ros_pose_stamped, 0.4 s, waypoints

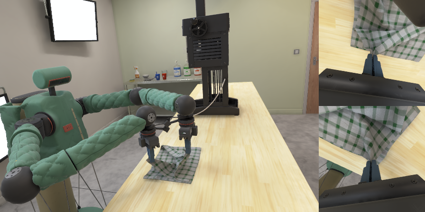R 784 -290 1018, 0 0 -100, 68 -74 0, 3. L 949 -254 1050, 0 0 -100, 5 100 0, 2. Camera 1092 -1110 1499, -28 93 -26, 96 26 -10
right_pose: {position: {x: 0.7843, y: -0.2897, z: 1.0182}, orientation: {x: 0.932, y: 0.362, z: 0.001, w: 0.001}}
right_gripper: {position: 0.0026}
left_pose: {position: {x: 0.9492, y: -0.2537, z: 1.0498}, orientation: {x: -0.024, y: -1.000, z: 0.001, w: 0.000}}
left_gripper: {position: 0.0024}

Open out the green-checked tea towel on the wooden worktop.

right_pose: {position: {x: 0.7844, y: -0.2893, z: 1.1147}, orientation: {x: 0.932, y: 0.362, z: 0.001, w: 0.002}}
right_gripper: {position: 0.0006}
left_pose: {position: {x: 0.9486, y: -0.2541, z: 1.1465}, orientation: {x: -0.023, y: -1.000, z: 0.001, w: 0.000}}
left_gripper: {position: 0.0019}
